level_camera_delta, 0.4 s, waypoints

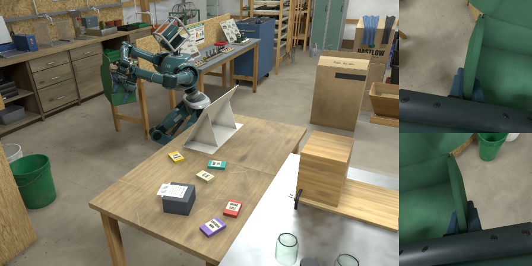R -650 738 2147, -45 86 -24, -46 0 89, 9. L -533 739 1936, -44 87 -22, -46 0 89, 9. Base. Camera 1696, -2 46 89, 100 4 0

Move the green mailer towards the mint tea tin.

R498500502500501500495 L501499497500500500495 B628512579
